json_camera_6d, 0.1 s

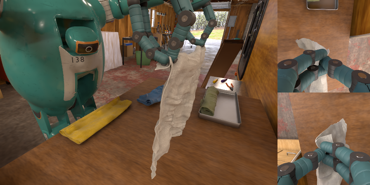R 45 -61 234, 27 94 20, -80 10 60, 0, tips 0 -6 145, 12 3 146, -12 4 146. L 176 -143 424, 27 94 21, 80 -10 -59, 0, tips 0 3 144, 12 -3 146, -12 4 143. Base. Camera 1138, 3 -91 -41
{"right": {"position": [0.045, -0.061, 0.234], "rotation": [-0.543, 0.320, -0.776, -0.796, 0.096, 0.597], "gripper": 0.000, "thumb": [0.000, -0.006, 0.145], "index": [0.012, 0.003, 0.146], "middle": [-0.012, 0.004, 0.146]}, "left": {"position": [0.176, -0.143, 0.424], "rotation": [0.534, -0.329, 0.779, 0.800, -0.101, -0.592], "gripper": 0.000, "thumb": [0.000, 0.003, 0.144], "index": [0.012, -0.003, 0.146], "middle": [-0.012, 0.004, 0.143]}, "base": [0.000, 0.000, 0.000]}

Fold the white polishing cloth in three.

{"right": {"position": [0.048, -0.065, 0.229], "rotation": [-0.544, 0.321, -0.775, -0.793, 0.104, 0.600], "gripper": 0.000, "thumb": [0.000, 0.023, 0.127], "index": [0.012, -0.018, 0.133], "middle": [-0.012, -0.018, 0.133]}, "left": {"position": [0.179, -0.147, 0.419], "rotation": [0.534, -0.324, 0.781, 0.798, -0.112, -0.592], "gripper": 0.000, "thumb": [0.000, -0.021, 0.128], "index": [0.012, 0.019, 0.133], "middle": [-0.012, 0.017, 0.134]}, "base": [0.000, 0.000, 0.000]}
